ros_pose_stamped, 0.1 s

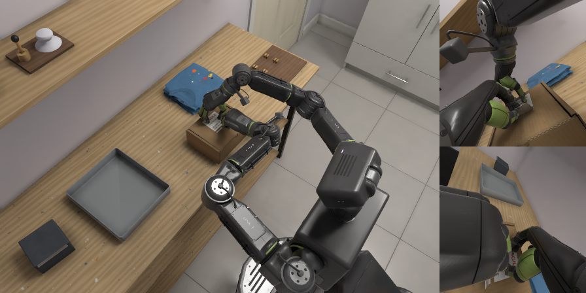R 605 -151 899, 1 1 -100, 59 81 1, 32, tips 14 23 124, 23 70 125, 6 70 125, -10 41 66, -21 39 59. L 540 -154 919, 56 -3 -83, -83 0 -56, 0, tips 15 -40 123, 23 -51 124, 7 -52 125, -10 -43 56, -22 -42 51. Base. Camera 57 583 2015, 33 -47 -82, -80 -60 3
right_pose: {position: {x: 0.6051, y: -0.1514, z: 0.8993}, orientation: {x: 0.311, y: 0.950, z: 0.005, w: 0.004}}
right_gripper: {position: 0.0321}
right_thumb: {thumb_x: 0.0144, thumb_y: 0.0228, thumb_z: 0.1240}
right_index: {index_x: 0.0234, index_y: 0.0700, index_z: 0.1251}
right_middle: {middle_x: 0.0059, middle_y: 0.0698, middle_z: 0.1247}
right_ring: {ring_x: -0.0096, ring_y: 0.0406, ring_z: 0.0656}
right_little: {little_x: -0.0215, little_y: 0.0394, little_z: 0.0595}
left_pose: {position: {x: 0.5396, y: -0.1535, z: 0.9190}, orientation: {x: -0.673, y: 0.681, z: -0.214, w: 0.197}}
left_gripper: {position: 0.0000}
left_thumb: {thumb_x: 0.0146, thumb_y: -0.0396, thumb_z: 0.1231}
left_index: {index_x: 0.0233, index_y: -0.0515, index_z: 0.1244}
left_middle: {middle_x: 0.0071, middle_y: -0.0520, middle_z: 0.1245}
left_ring: {ring_x: -0.0101, ring_y: -0.0428, ring_z: 0.0560}
left_little: {little_x: -0.0216, little_y: -0.0421, little_z: 0.0509}
base: {forward: 0.0000, left: 0.0000, turn_left: 0.000}

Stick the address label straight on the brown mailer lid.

right_pose: {position: {x: 0.6053, y: -0.1525, z: 0.8936}, orientation: {x: 0.311, y: 0.950, z: 0.002, w: 0.002}}
right_gripper: {position: 0.0140}
right_thumb: {thumb_x: 0.0162, thumb_y: 0.0354, thumb_z: 0.1220}
right_index: {index_x: 0.0234, index_y: 0.0640, index_z: 0.1241}
right_middle: {middle_x: 0.0059, middle_y: 0.0638, middle_z: 0.1237}
right_ring: {ring_x: -0.0097, ring_y: 0.0406, ring_z: 0.0627}
right_little: {little_x: -0.0206, little_y: 0.0394, little_z: 0.0566}
left_pose: {position: {x: 0.5398, y: -0.1538, z: 0.9192}, orientation: {x: -0.673, y: 0.681, z: -0.213, w: 0.197}}
left_gripper: {position: 0.0073}
left_thumb: {thumb_x: 0.0146, thumb_y: -0.0336, thumb_z: 0.1231}
left_index: {index_x: 0.0233, index_y: -0.0595, index_z: 0.1244}
left_middle: {middle_x: 0.0071, middle_y: -0.0610, middle_z: 0.1245}
left_ring: {ring_x: -0.0104, ring_y: -0.0422, ring_z: 0.0566}
left_little: {little_x: -0.0216, little_y: -0.0411, little_z: 0.0519}
base: {forward: -0.0001, left: 0.0002, turn_left: 0.000}
